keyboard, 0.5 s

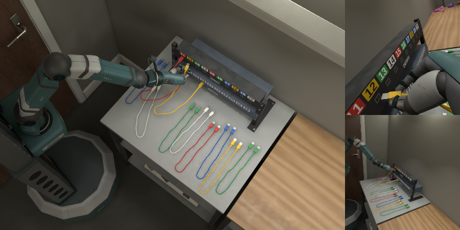R 40 1471 832, 49 47 74, 82 4 -57, 3, tips 15 34 125, 16 59 126, 7 45 62. Base. Camera 2480, -1 92 38, 100 1 0

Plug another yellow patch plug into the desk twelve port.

> x3
